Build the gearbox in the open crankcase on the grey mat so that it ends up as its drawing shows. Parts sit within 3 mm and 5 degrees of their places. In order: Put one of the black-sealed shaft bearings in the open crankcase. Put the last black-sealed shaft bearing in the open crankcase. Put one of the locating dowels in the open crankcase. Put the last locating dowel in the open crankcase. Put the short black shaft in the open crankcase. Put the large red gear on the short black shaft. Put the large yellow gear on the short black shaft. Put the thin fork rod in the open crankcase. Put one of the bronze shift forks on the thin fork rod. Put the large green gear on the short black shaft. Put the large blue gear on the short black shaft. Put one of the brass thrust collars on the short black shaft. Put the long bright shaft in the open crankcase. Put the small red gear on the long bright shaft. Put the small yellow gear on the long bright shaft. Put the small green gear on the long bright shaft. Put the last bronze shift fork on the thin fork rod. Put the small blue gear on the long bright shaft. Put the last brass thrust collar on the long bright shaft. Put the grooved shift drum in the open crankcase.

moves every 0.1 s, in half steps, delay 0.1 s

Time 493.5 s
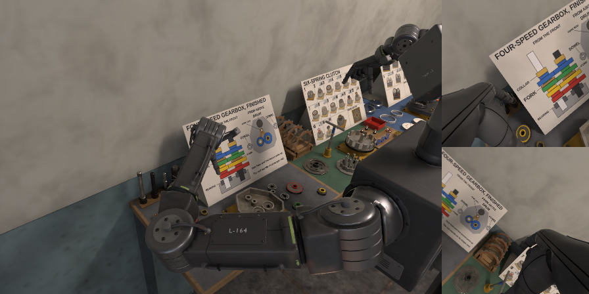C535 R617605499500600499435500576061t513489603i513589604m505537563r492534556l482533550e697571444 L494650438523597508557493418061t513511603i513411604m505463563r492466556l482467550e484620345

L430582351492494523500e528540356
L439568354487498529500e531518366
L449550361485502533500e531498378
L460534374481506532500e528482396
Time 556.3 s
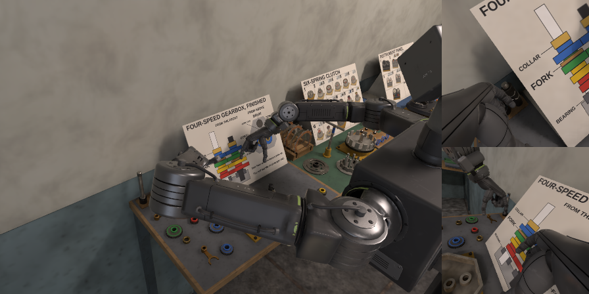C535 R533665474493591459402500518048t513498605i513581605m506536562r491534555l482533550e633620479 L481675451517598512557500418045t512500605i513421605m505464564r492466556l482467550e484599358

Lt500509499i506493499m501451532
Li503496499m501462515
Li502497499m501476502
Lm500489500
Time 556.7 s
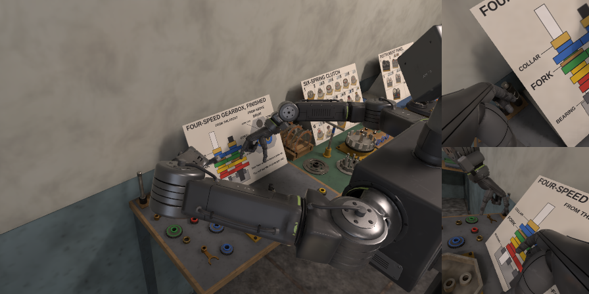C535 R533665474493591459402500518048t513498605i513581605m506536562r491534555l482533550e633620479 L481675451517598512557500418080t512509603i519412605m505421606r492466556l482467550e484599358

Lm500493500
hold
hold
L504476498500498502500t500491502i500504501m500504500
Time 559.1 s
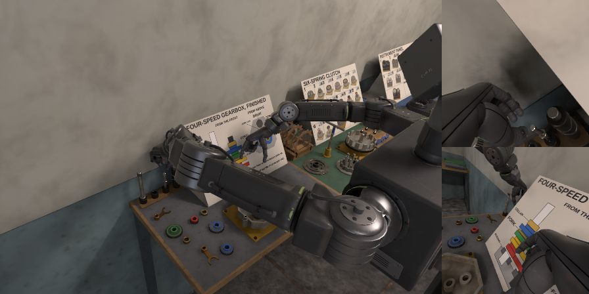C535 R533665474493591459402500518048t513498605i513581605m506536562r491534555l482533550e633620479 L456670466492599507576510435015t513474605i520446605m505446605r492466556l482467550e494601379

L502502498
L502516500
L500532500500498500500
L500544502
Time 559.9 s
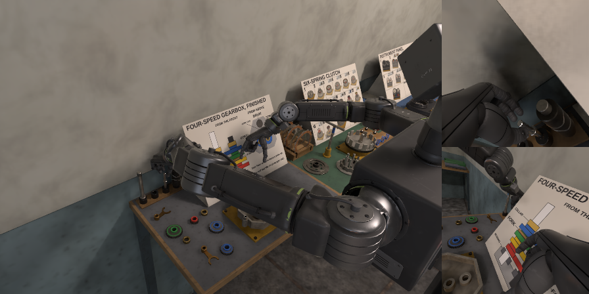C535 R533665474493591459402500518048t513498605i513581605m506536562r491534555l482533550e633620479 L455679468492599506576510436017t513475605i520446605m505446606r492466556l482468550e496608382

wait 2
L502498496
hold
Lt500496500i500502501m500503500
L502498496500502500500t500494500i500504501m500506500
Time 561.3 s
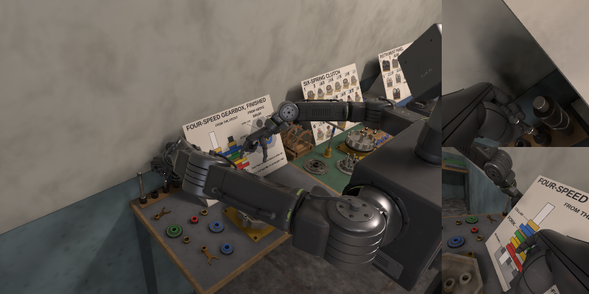C535 R533665474493591459402500518048t513498605i513581605m506536562r491534555l482533550e633620479 L455681468492599507575510435003t513469604i520454605m505453605r492466555l482467549e497610382

Lt500495499i500502500r500500498l500500498
hold
L502494496
L502472496i499503499m500504498r500499499l500499499
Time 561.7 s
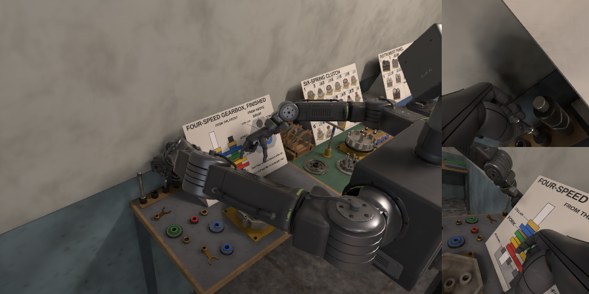C535 R533665474493591459402500518048t513498605i513581605m506536562r491534555l482533550e633620479 L455681468492599507575510435003t513468605i520453606m505453606r492467552l482467547e497610382

L507450495
L530442485500506500500e478448474
Re496502500 L557448471500512500500e472438461
L588458458500518500500
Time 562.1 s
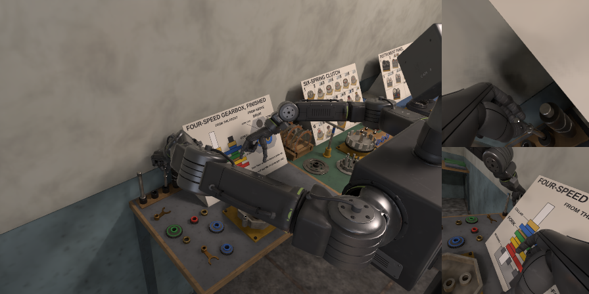C535 R533665474493591458402500518048t513498605i513581605m506536562r491534555l482533550e633620479 L457674467492599507574511433002t513469605i520454606m505453605r492466552l482466546e495605380

L609466448500520500500
L622470445500522500500
L626474443498524498500e480464452
L628476446498524498500e487466463
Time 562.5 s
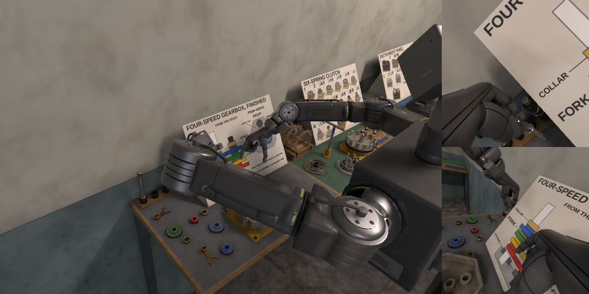C535 R533665474493591459402500518048t513498605i513581605m506536562r491534555l482533550e633620479 L475668459492599509565512425002t513469605i520454606m505453605r492466552l482466546e489595370

L629480450498524498500e492472473
L631486456498524498500e497486488
L634492462498526498500e504492504
L635502471498526498500e508498519
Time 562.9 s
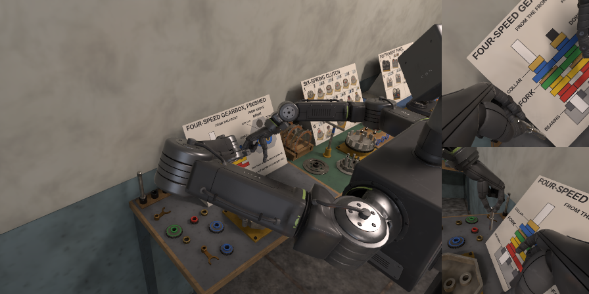C535 R533665474493591458402500518048t513498605i513581605m506536562r491534555l482533550e633620479 L497664451493599509554512417002t513469605i520454606m505453605r492466552l482466546e487590364

L637508479498524498500e513504533
L636514485498524498500e518514546
L630514488498522498500e523514552
L609512492500520498500e524514548
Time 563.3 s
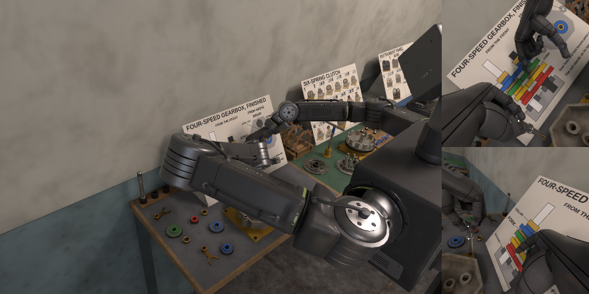C535 R533665474493591459402500518048t513498605i513581605m506536562r491534555l482533550e633620479 L518665448495599509543511410002t513469605i520454606m505453605r492466552l482466546e489590368

L583510494500514498500
L549504495500508500500
L520502496500504500500
L506500497
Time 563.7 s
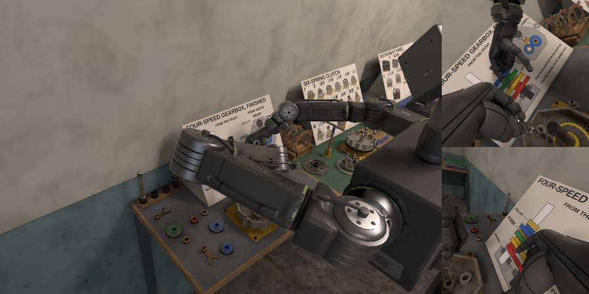C535 R533665474493591459402500518048t513498605i513581605m506536562r491534555l482533550e633620479 L534667447496599510534511407002t513469605i520454606m505453605r492466552l482466546e492592375

hold
hold
L505500494
L507502495
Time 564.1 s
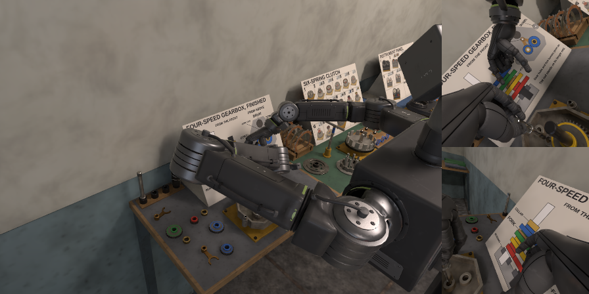C535 R533665474493591459402500518048t513498605i513581605m506536562r491534555l482533550e633620479 L534668447496599510534510406002t513469605i520454606m505453605r492466552l482466546e492592376

L507506495
L504508496
L502510496
L500510496
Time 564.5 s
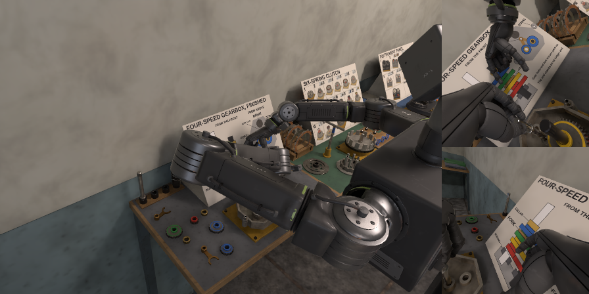C535 R533665474493591459402500518048t513498605i513581605m506536562r491534555l482533550e633620479 L535669446496599510534510406002t513469605i520454606m505453605r492466552l482466546e493593376

L500510498
L500510498
L500508498
hold
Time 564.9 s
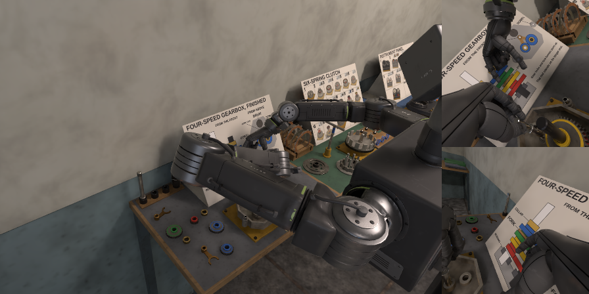C535 R533665474493591459402500518048t513498605i513581605m506536562r491534555l482533550e633620479 L535671446496599510534510406002t513469605i520454606m505453605r492466552l482466546e493595377

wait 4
Lt500494498i500501499m500503499r500500499
L498498496
hold
hold
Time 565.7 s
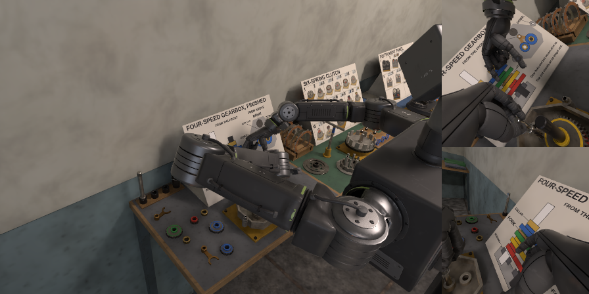C535 R533665474493591459402500518048t513498605i513581605m506536562r491534555l482533550e633620479 L535671446496599510534510406002t513468605i520453605m505453606r492466551l482466546e493596377

L500498498
hold
hold
L500502500498500498500
L498508502496500498500
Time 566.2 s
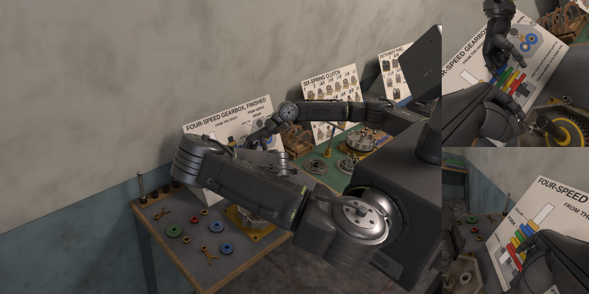C535 R533665474493591459402500518048t513498605i513581605m506536562r491534555l482533550e633620479 L535671446496599510534510406002t513468605i520453605m505453606r492466551l482466546e492596376

L498516500496500498500
L500522498
L500518498498500500500e505508509
hold
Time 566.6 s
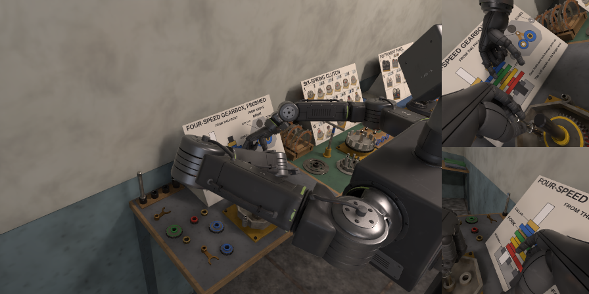C535 R533665474493591459402500518048t513498605i513581605m506536562r491534555l482533550e633620479 L535674447497600508534508406002t513468605i520453605m505453606r492466551l482466546e493597377

hold
hold
Lt500496499m500503499
L500496498t500499500i500501500m500501500
Lt500501500i500499500m500499500
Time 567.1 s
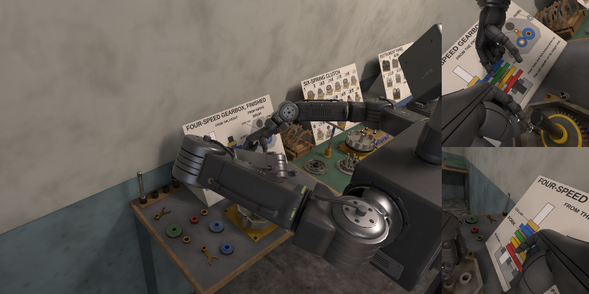C535 R533665474493591459402500518048t513498605i513581605m506536562r491534555l482533550e633620479 L535675447497600507534507406002t513468605i520453605m505453606r492466551l482466546e493597377

L498496498t500501500i500498500m500498500
L482490496t500502500i500498500m500498500
L462486496t500502500i500497500m500497500
L428488493498500500500t500505500i500495500m500494500r500500501l500500501
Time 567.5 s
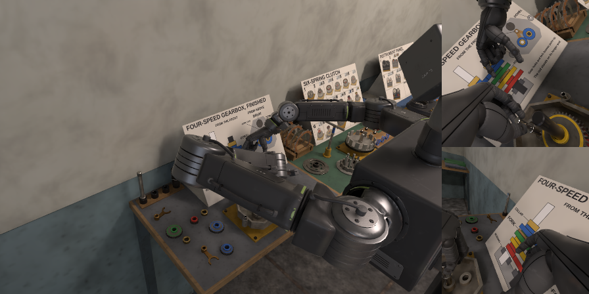C535 R533665474493591459402500518048t513498605i513581605m506536562r491534555l482533550e633620479 L534674447497600507534507406006t513470605i520451605m505451606r492466551l482466546e493596377

L402496493496500498500t500506500i500494500r500500502e473480445
L384502491m500496499e473480441
L378502493496500498500r500500502l500500501e475492441
L376502492496500500500i499500500l500500501e477504444
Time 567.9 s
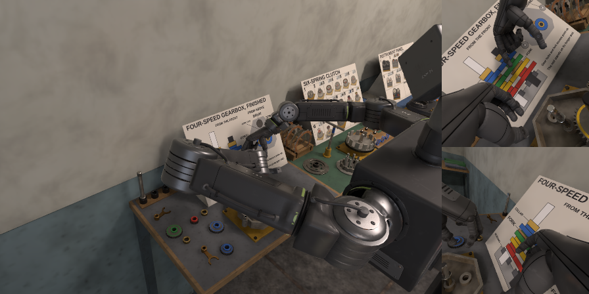C535 R533665474493591459402500518048t513498605i513581605m506536562r491534555l482533550e633620479 L519673446498600505534506406018t513476605i521445605m505445606r492466552l482466547e488593368

L376502492496500500500r500500502l500500501e479516446
L376502492496500500500l500500501e484516456
L378502493e487518463
L380504491496500500500r500500501l501501502e492514475
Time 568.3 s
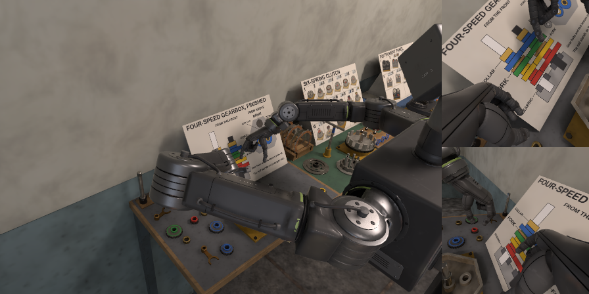C535 R533665474492591459402500518048t513498605i513581605m506536562r491534555l482533550e633620479 L497674445499600503534503406019t513477605i520445605m505445605r492466554l482466548e484595358

L388502492
L408500493l500501501e498508496
L432500496e498514498
L462500496e498516496
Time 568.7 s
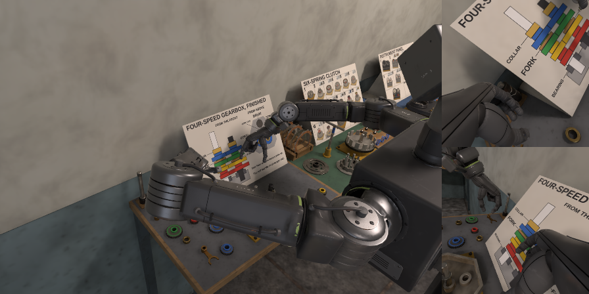C535 R533665474493591459402500518048t513498605i513581605m506536562r491534555l482533550e633620479 L477675444500600500533500406019t513477605i520445605m505445605r492466555l482467550e483596354

Le500510504
hold
L502498498498500500500
hold
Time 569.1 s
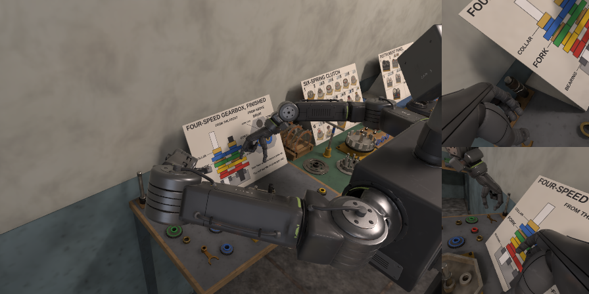C535 R533665474493591459402500518048t513498605i513581605m506536562r491534555l482533550e633620479 L472675443500600501534501406019t513477605i520445605m505445605r492466555l482467550e483598354

hold
hold
L502498498i500499500
Lt499503500i500495501m500503498
Lt499513501i498484502m499513488
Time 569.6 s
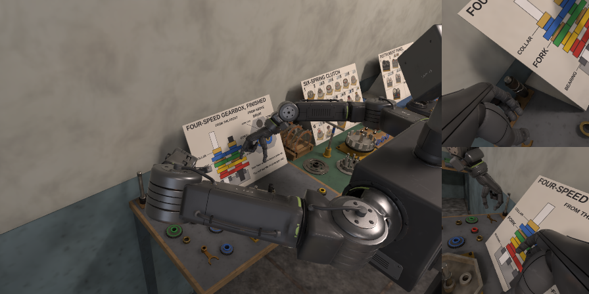C535 R533665474493591459402500518048t513498605i513581605m506536562r491534555l482533550e633620479 L472675443500600500534500406019t513477605i520445605m505445605r492466555l482467550e483597354

Lt499525501i496474501m499517474
Lt500529498i496474498m500516466
Lt500522497i495481496m501506471
Lt501512497m501502485
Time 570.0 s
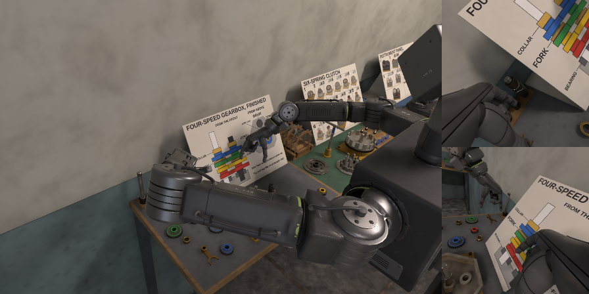C535 R533665474493591459402500518048t513498605i513581605m506536562r491534555l482533550e633620479 L472675443500600500534500406049t512503605i516418606m505464575r492466555l482467550e483597354

hold
Lm500500497
hold
L500500498t500497501i500503501
L487508493500504502500t500492501i500509500
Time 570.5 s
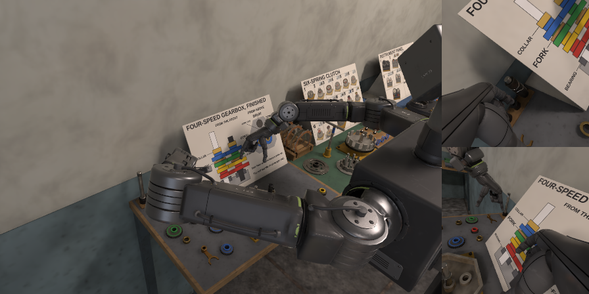C535 R533665474493591459402500518048t513498605i513581605m506536562r491534555l482533550e633620479 L472675443500600500534500406059t513511603i513414605m505464563r492466555l482467550e483597354

L471520487500508502500t500489501i500512500
L450534479500512500500t499488500i499510499
L434544474502516500500t499488500i499510500
L427548469502518500500t500488500i500512500
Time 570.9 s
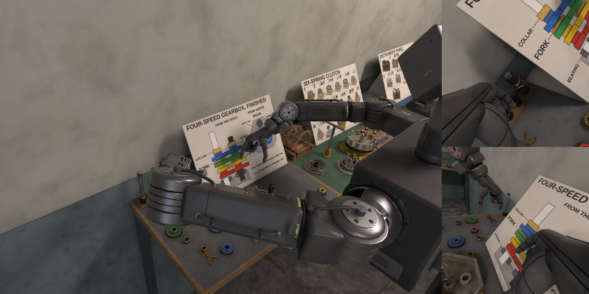C535 R533665474493591459402500518048t513498605i513581605m506536562r491534555l482533550e633620479 L468678442500600499530499405042t513500605i513426605m505464563r492466555l482467550e483599353

L429546469502518500500t500487500i500512500
L442538474500514502500t500489500i500507500
L459528482500512502500t500490500i500505500
L479514490t500499500i500504500m500500499
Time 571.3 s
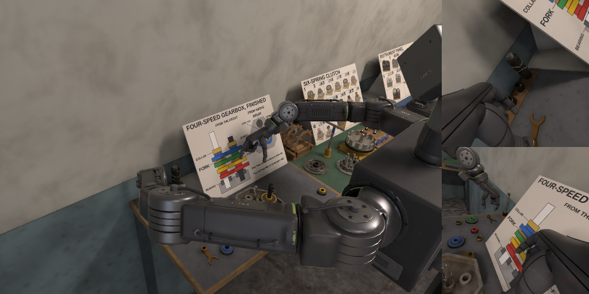C535 R533665474493591459402500518048t513498605i513581605m506536562r491534555l482533550e633620479 L455686437500600500520500402022t512486604i513439605m505464563r492466555l482467550e483610352

Lt500501500i500502500m500499500
L500500496t500501500m500499500
Lt500495499i500504499m500500499r500500499l501500499
Lt500498500i500501500m500501500r499500500l501500500
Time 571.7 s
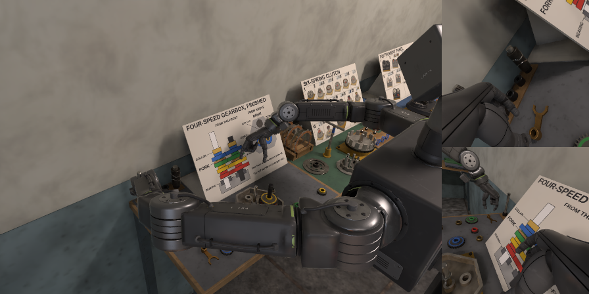C535 R533665474493591459402500518048t513498605i513581605m506536562r491534555l482533550e633620479 L452688436500600500517500401019t512483605i513441605m505463562r492466555l482467550e484613352

Lt500497500i500503500
Li500498500m500500501r500500501
L504496500t500499500
L506496501
hold
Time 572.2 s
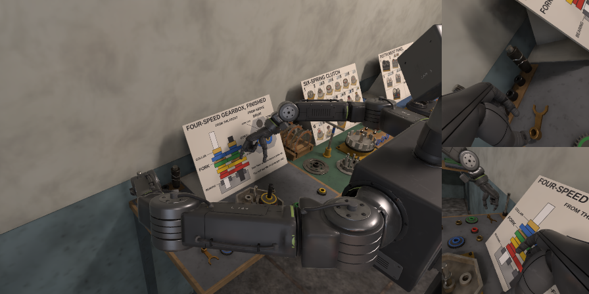C535 R533665474493591459402500518048t513498605i513581605m506536562r491534555l482533550e633620479 L452688436500600500517500401014t513480604i513442605m505464563r492466556l483467550e484613352

hold
hold
L501514494
L499532490
L499546488
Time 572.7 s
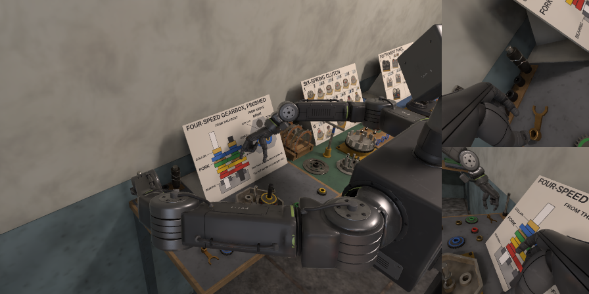C535 R533665474493591459402500518048t513498605i513581605m506536562r491534555l482533550e633620479 L453689436500600500517500401014t513480604i513441605m505463563r492466556l483467550e484613352

L499546492
L501540494
L502528498502500500500
L502516498
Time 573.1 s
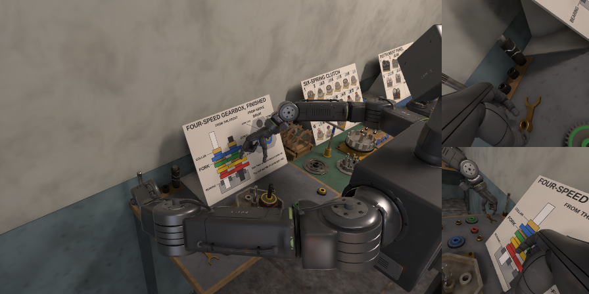C535 R533665474493591459402500518048t513498605i513581605m506536562r491534555l482533550e633620479 L452697435500600500517500401014t513480604i513441605m505463563r492466556l483467550e485619353

hold
hold
hold
L502498498500502500500t500498500i500501500
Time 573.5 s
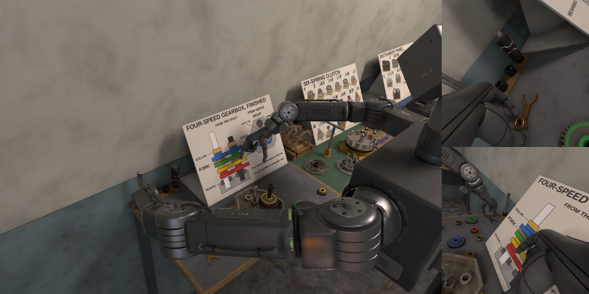C535 R533665474493591459402500518048t513498605i513581605m506536562r491534555l482533550e633620479 L452699435500600500517500401014t513480604i513441605m505463563r492466556l483467550e486621353

Lt500495500i500504500
L504498498500502500500
L504496498500502500500t500496500i500504500
Lt500496500i500504500
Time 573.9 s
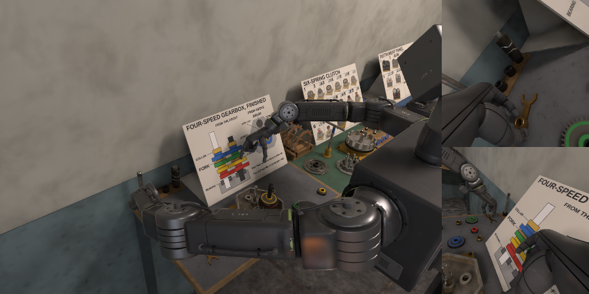C535 R533665474493591459402500518048t513498605i513581605m506536562r491534555l482533550e633620479 L452699435500600500516500401009t513476604i513445605m505464563r492466556l483467550e486621353

Lt500496500i500504500
L502498498t500499500i500501500
Lt500496499i500504499m500500499r500500499l500500499
Lt501494498i501506498m500500497r500500497l500500498
Lt501492498i501507498
Lt500493498i501507498m500500497l500500498
L504494498m500500497r500500498l500500498
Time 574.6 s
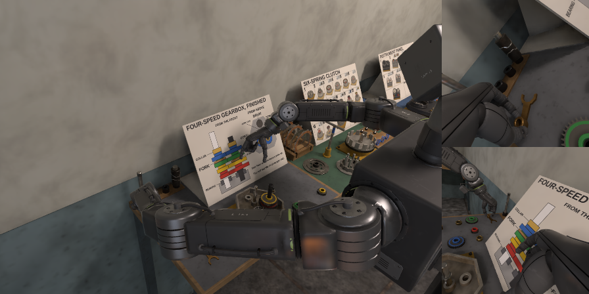C535 R533665474493591459402500518048t513498605i513581605m506536562r491534555l482533550e633620479 L452699435500600500515500401005t513473604i513447605m505463561r492466554l482467549e486621353

L512478499500504500500r500500498
L524460502500510500500i501507498m500500497r500500498l501499498
L548448506500524502500t501493498r500500498e489464489
L571446511500534500500m500500497r500500498l500499498
